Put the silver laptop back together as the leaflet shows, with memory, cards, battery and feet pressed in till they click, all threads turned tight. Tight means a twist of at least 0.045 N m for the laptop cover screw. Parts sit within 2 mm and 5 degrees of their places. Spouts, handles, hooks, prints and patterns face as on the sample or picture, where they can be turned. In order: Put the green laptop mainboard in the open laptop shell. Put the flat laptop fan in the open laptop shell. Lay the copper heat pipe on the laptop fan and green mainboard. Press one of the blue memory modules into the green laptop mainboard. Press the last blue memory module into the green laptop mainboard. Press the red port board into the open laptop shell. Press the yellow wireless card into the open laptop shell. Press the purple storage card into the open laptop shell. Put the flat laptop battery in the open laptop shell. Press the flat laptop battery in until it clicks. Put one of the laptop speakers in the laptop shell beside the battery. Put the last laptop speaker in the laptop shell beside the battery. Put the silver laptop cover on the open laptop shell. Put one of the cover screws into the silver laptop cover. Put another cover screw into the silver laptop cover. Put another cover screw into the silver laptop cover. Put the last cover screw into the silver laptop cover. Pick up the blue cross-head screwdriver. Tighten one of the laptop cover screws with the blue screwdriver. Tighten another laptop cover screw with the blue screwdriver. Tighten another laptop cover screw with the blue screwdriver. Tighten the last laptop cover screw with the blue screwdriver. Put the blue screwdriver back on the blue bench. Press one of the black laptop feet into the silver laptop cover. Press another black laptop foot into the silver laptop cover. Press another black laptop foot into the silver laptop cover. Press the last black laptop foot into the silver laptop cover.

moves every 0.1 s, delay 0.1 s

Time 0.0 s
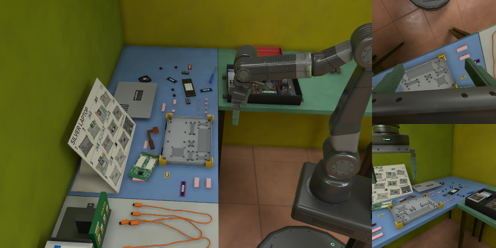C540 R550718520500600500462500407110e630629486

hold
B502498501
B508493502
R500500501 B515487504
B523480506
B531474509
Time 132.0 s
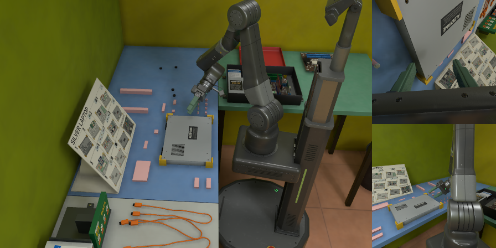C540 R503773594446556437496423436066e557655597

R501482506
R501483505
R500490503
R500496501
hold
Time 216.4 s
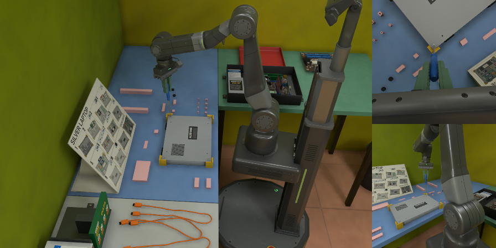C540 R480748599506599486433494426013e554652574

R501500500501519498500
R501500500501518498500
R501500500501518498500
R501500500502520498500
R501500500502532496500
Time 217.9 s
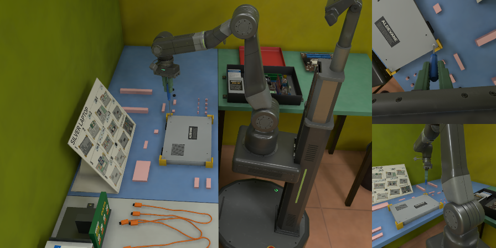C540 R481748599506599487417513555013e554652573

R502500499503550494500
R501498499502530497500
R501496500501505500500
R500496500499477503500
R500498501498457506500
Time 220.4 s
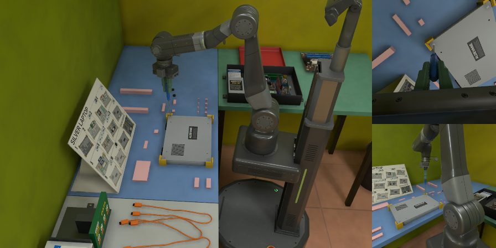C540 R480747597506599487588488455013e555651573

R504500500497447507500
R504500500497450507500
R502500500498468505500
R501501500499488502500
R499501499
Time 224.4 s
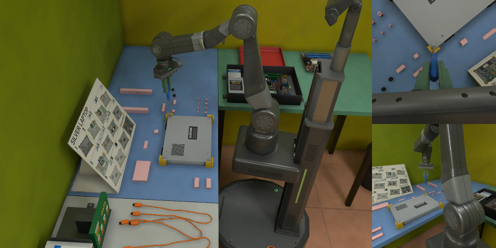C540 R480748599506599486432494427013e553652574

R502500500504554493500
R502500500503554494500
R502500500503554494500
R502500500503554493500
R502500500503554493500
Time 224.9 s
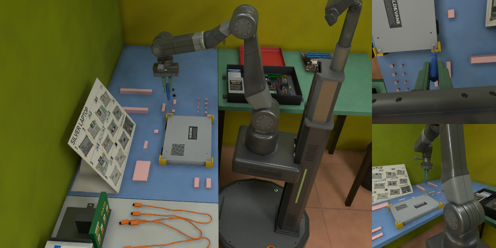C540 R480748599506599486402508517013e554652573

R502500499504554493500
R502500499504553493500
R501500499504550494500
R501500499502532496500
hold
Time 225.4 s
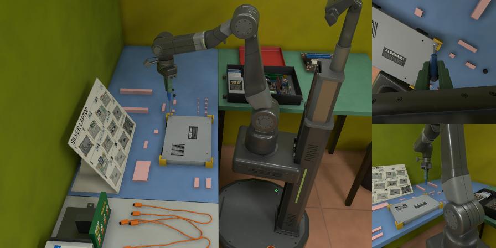C540 R481748599506599486460515590013e555651573

hold
hold
R500498500500498501500
R500496500500493501500
R500496501499476504500
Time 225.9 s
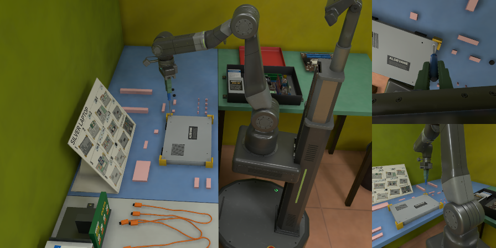C540 R481748599506599486468515593013e555651573

R500498501498458507500
R500499501497449507500
R500500500497447507500
R499500500497446507500
R499500500497446507500
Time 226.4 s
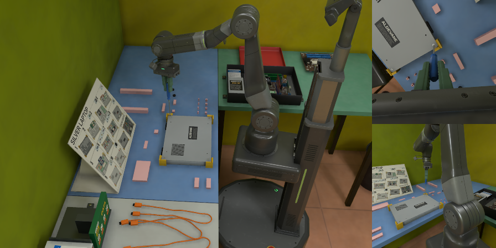C540 R480748599506599487409511540013e555651573

R499500500497447507500
R500500499496447507500
R500499499496447507500
R500499499497447507500
R500499499497447508500
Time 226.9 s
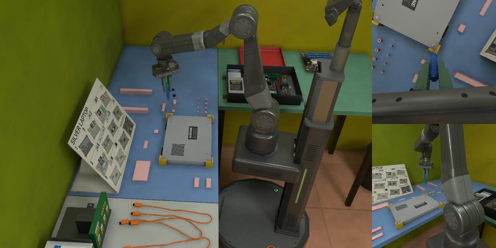C540 R480748599506599486416498446013e554652574

R500499498497446508500
R500499498497446507500
R500499498497447507500
R501499498497447507500
R502499498497447508500
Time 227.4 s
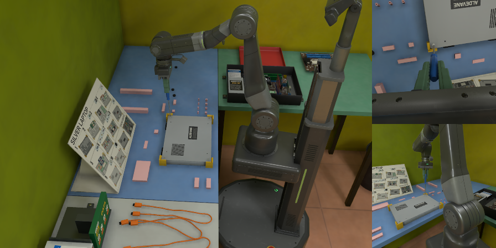C540 R479747598506599487500487401013e554652573

R502499499497447508500
R502500499497447507500
R502500499497447507500
R502499499497446507500
R503499500497446507500
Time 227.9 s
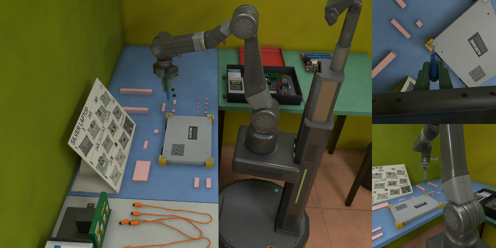C540 R480748597506599487583488446013e555651573

R503499500497447507500
R503500500496447508500
R503500500497450507500
R503501500498469504500
R501501499499488502500
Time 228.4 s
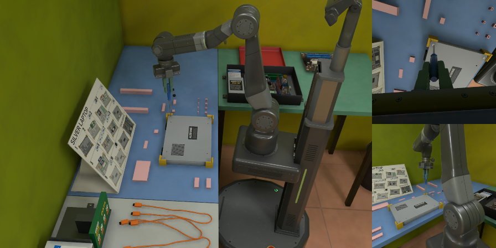C540 R481748598506599487593499536013e555651573

R499501499
R496501498
R497501500500501500500
R499501503
R502501504
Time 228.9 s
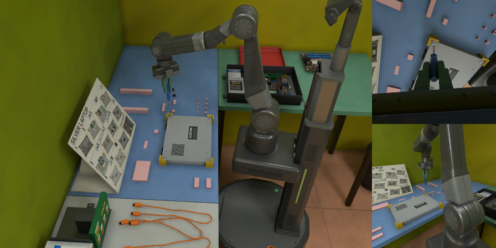C540 R480748598507599486592499540013e554652573

R503500504
R502500501502504500500
R501500498503507499500
hold
R501500499501502500500
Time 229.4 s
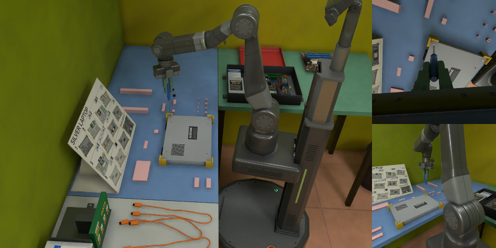C540 R481748598506599486594499534013e555651573

hold
hold
R500500499501518497500
R499500499503537495500
R499500500503548493500
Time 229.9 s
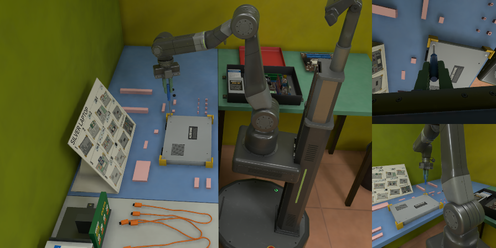C540 R480748597506599486599496516013e555651573

R499500500503552493500
R499501500503554493500
R499501500504554493500
R499501501503553493500
R500501501503553493500
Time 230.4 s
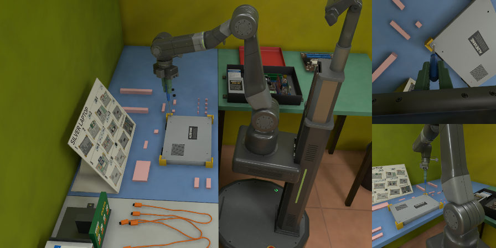C540 R480748598506599487568486428013e554652573

R500501501503554493500
R500501501504554493500
R500501501503554493500
R501501501503554493500
R501501501503554493500
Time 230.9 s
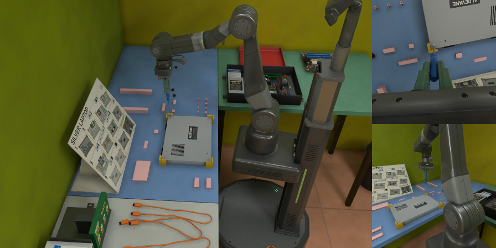C540 R479748598506599486476488404013e553652573

R501501501504554493500
R501500501504554493500
R502500501503554493500
R502501501503554493500
R502501500504554493500
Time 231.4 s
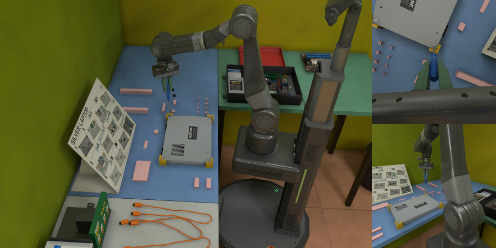C540 R480748599506599486405501467013e554652574

R502501499504554493500
R502501499504552493500
R502501500502540495500
R500500500499488502500
hold
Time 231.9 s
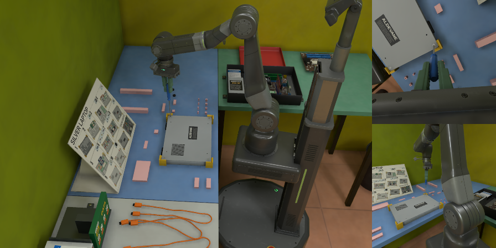C540 R481748599506599486411512543013e554652573

hold
hold
R501499500
R501499500500505500500
R501500500501521498500
R502500499502537496500
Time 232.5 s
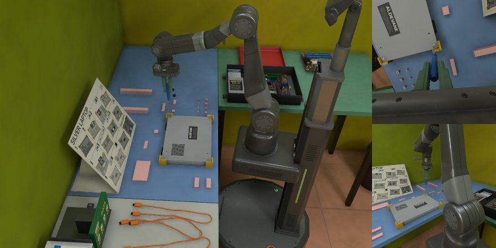C540 R480748599506599486404510526013e554652574

R502500499503544495500
R501499500500496501500
hold
R500500500499489501500
hold
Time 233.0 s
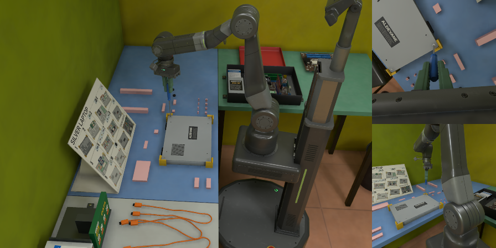C540 R481748599506599486413512547013e555651573

hold
R501494500500496500500
R501488499500493500500
R501482498500491500500
R501477495500488500500
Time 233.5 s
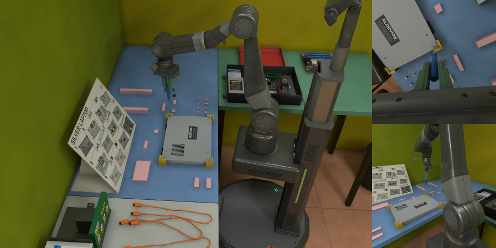C540 R480748599507599487411512544013e555652573

R501486488501477500500
R499498479502464500500
R499501474502455501500
R499500472502452502500
R499499472502452502500
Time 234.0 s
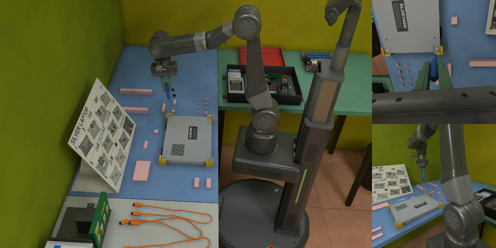C540 R480742591511599494401510494013e557651569

R499499472502452502500
R499500473501451503500
R499499473500451504500
R500499473500452503500
R499499473500452503500
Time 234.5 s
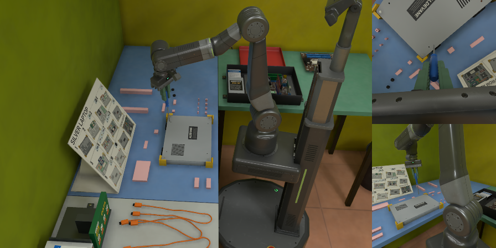C540 R479742576505600505443508418013e561649564

R499500473499451503500
R499500473498451503500
R499500473498451503500
R499499473498451503500
R499499473497451502500
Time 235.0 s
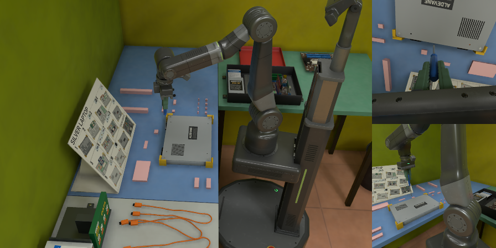C540 R478743561495600504528505404013e566648562

R499499473497451501500
R498500473497451501500
R499499473497451500500
R499499473497451500500
R499499473497451499500
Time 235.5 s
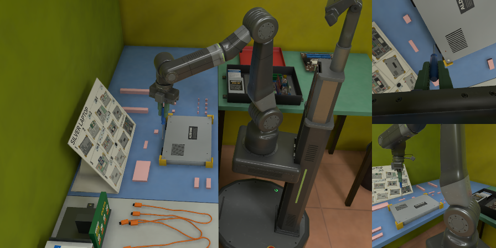C540 R477742547494600493593503463013e566649560

R499500473497451499500
R499500473497452498500
R499500476498456498500
R499501480498462498500
R500505488499476499500
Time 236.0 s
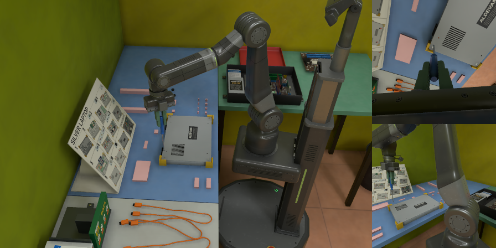C540 R476742532506599488588500548013e558651555

R500509495499489500500
R501506499500496500500
hold
hold
hold
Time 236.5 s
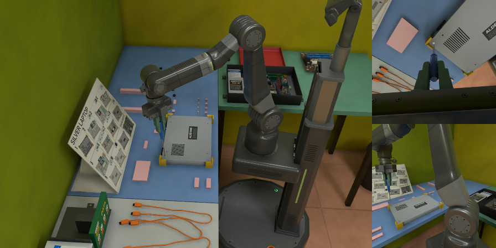C540 R476745529510599489574500567013e554652553

R501500501
hold
R501503501
R501506502
R500506502
R500503501
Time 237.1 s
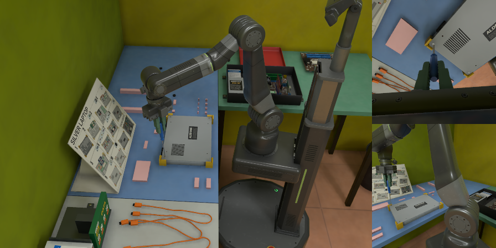C540 R476747529510599489574500567013e554652553

R499501499
R497501497
R497501499
R499501503
R500501505499500502500
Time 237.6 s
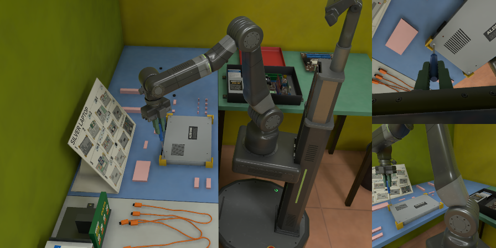C540 R475747529511599490574499567013e552653552

R502501505
R502500502501504501500
R501500498502507500500
hold
hold
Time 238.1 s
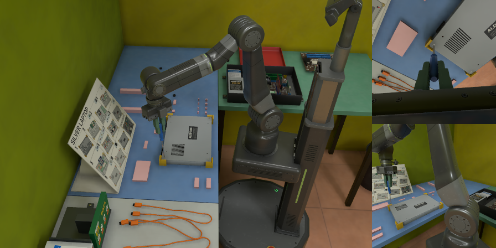C540 R475748529510599489578499563013e553653553

hold
R501501500502519498500
R500501500504539496500
R500501500505550495500
R499501500505554494500
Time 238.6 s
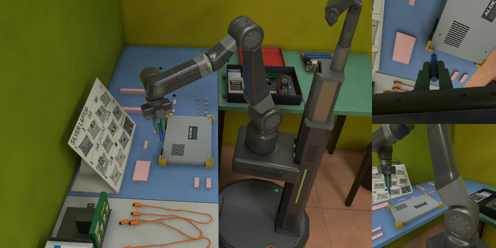C540 R475748529510599489595494531013e553653552

R499501500505555494500
R499501500505555494500
R500501501505556494500
R500501501505556494500
R500501501505556494500
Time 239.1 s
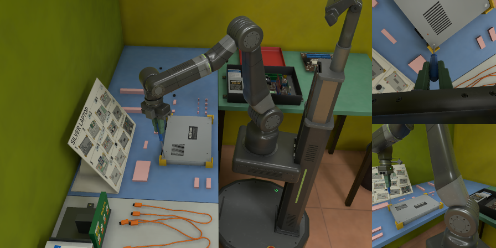C540 R474748529510599489575485435013e552653552

R500501501506556494500
R500501502505556494500
R500501502505556494500
R501501502505556494500
R501501501506556495500
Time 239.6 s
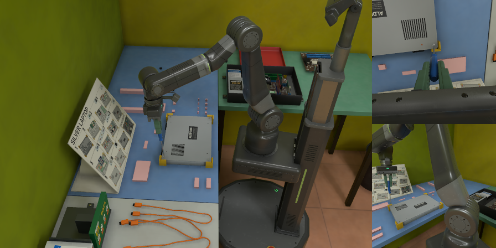C540 R474748530510599489482491402013e552653552

R502501501506556495500
R502501501505555495500
R502501502505555494500
R502501501505556494500
R502501501505556494500
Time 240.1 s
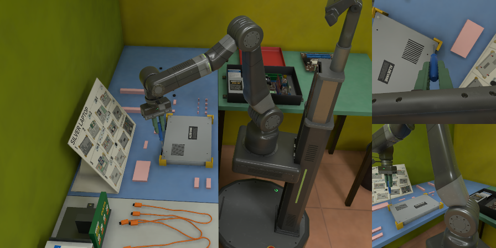C540 R474748530510599489407505463013e552653553

R502500500506556494500
R502500500506556494500
R502500500505552495500
R502498500503531498500
R501496500501508500500
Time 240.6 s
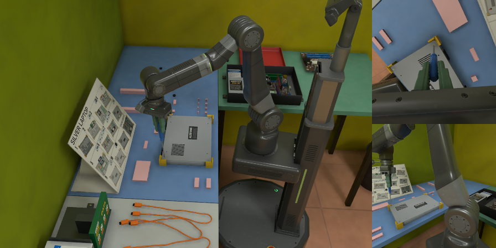C540 R475748530510599489418514556013e553653553

R499495498501493500500
R497497497501485499500
R497500498499470500500
R498500500496456503500
R500500501494450504500
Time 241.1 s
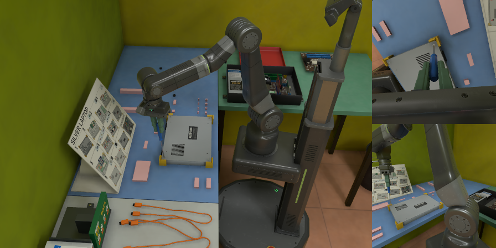C540 R474747529512599492405514528013e551654552

R500500501493449504500
R500500501493448504500
R500499500494448504500
R500499499494448504500
R500499499493448504500
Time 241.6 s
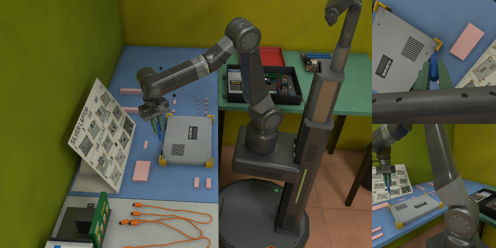C540 R473747529512599492422505438013e550654551

R500500500493448504500
R500499500494448504500
R501499499494448504500
R501499499493448504500
R501499499493448504500
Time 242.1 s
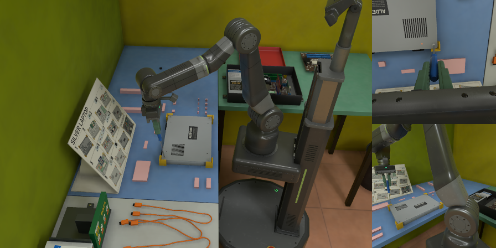C540 R473747528513599492507492401013e550654551

R501499499494448505500
R502499499494448505500
R503499500493448504500
R502499500493447504500
R502499500494447504500
